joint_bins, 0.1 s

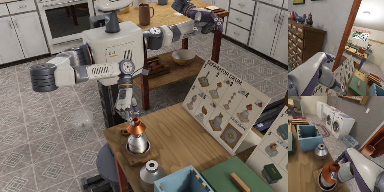R joints 108 32 -101 126 -116 99 -33, 497 -98 196, 27 22 -94, 66 -75 1, 17, tips 15 25 124, 15 69 125, 6 45 63, -10 43 56, -22 42 51. L joints 72 90 -11 144 73 -92 116, 389 330 463, 78 -35 -53, -53 -81 -24, 96, tips 15 12 123, 21 -106 124, 4 -106 125, -13 -107 122, -28 -104 102. Torso joints 670. Camera 1282 -403 913, -74 33 -58, 44 90 -5

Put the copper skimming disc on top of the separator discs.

128 127 128 128 128 128 129 5 128 128 128 128 128 128 128 128 128 128 128 128 128 128 128 128 130 128 128 129 130 128 255 128 128 128 128 128 128 128 128 128 128 128 128 128 128 128 128
